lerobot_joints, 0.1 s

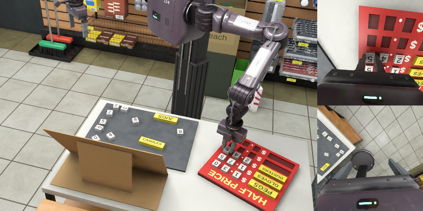R joints -39 143 52 107 -77 36 150, 462 -201 331, 0 0 -100, 0 -100 0, 110. L joints 80 111 -110 101 -60 -2 93, 224 575 40, 0 0 -100, -24 97 0, 25. Torso joints 776. Base. Camera 1156 1171 1084, -52 -59 -62, -77 63 5
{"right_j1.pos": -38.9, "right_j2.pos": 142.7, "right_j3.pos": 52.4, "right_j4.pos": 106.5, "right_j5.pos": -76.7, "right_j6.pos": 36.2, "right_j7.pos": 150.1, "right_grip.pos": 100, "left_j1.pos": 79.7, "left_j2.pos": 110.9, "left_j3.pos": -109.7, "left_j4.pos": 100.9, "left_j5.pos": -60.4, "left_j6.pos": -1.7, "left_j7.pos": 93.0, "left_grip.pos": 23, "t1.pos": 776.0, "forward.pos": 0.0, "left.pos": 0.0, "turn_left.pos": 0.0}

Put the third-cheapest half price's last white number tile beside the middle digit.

{"right_j1.pos": -38.9, "right_j2.pos": 142.7, "right_j3.pos": 52.4, "right_j4.pos": 106.5, "right_j5.pos": -76.7, "right_j6.pos": 36.2, "right_j7.pos": 150.1, "right_grip.pos": 100, "left_j1.pos": 79.5, "left_j2.pos": 110.4, "left_j3.pos": -110.5, "left_j4.pos": 100.4, "left_j5.pos": -59.4, "left_j6.pos": -1.6, "left_j7.pos": 93.1, "left_grip.pos": 14, "t1.pos": 776.0, "forward.pos": 0.0, "left.pos": 0.0, "turn_left.pos": 0.0}
